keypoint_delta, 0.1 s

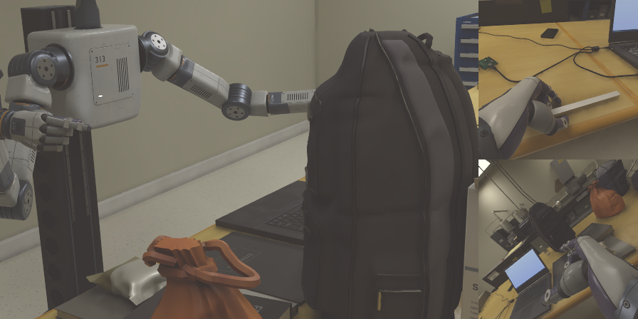R -337 304 1426, 91 19 36, 38 -9 -92, 68, tips 15 -10 124, 15 103 125, 6 44 74, -10 40 66, -21 39 60. L 315 569 2089, -31 80 -51, -85 1 53, 17, tips 16 -24 124, 15 -69 126, 6 -43 74, -10 -40 66, -21 -39 59. Base. Camera 1343, -1 26 96, 100 3 0

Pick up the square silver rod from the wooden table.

R518494505501505489491509523t500514501i500487501m500500501r500500500l500500500 L500502500506500497494501504t499495500i500506500m500500500l500500500 B500500500
